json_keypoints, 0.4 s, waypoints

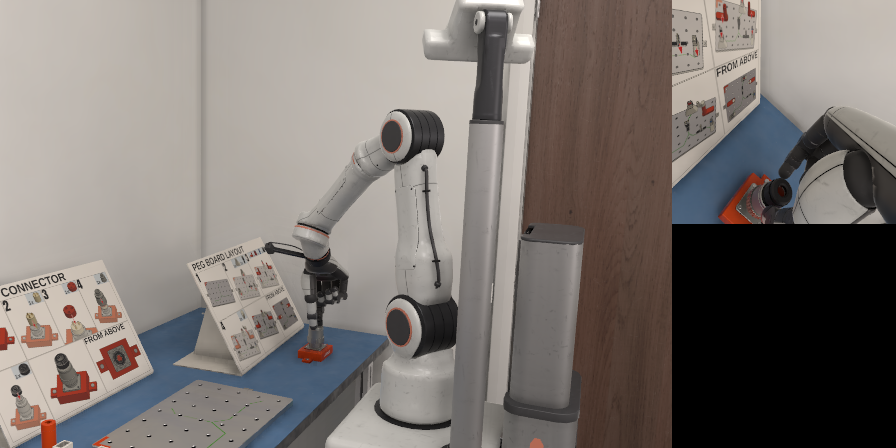R 427 -352 102, -1 0 -100, 15 -99 -1, 23, tips 21 36 177, 21 98 178, 9 63 103, -14 57 94, -30 56 84. Base. Camera -217 1196 614, 36 -92 -15, -93 -36 3
{"arm": {"points": [428.9, -352.2, 222.5, 424.0, -330.3, 102.6, 430.6, -373.2, 102.3], "thumb": [21.3, 35.8, 176.8], "index": [21.3, 98.1, 177.8], "middle": [8.8, 62.8, 103.2], "ring": [-14.0, 57.2, 93.7], "little": [-30.1, 55.7, 84.1]}, "base": [0.0, 0.0, 0.000]}

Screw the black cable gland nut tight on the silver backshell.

{"arm": {"points": [426.5, -351.5, 224.5, 421.8, -331.6, 104.3, 432.1, -372.6, 104.6], "thumb": [21.3, 36.8, 176.8], "index": [21.0, 97.5, 177.8], "middle": [8.9, 61.4, 105.8], "ring": [-14.1, 56.8, 93.2], "little": [-29.6, 55.7, 84.1]}, "base": [0.0, 0.1, 0.000]}
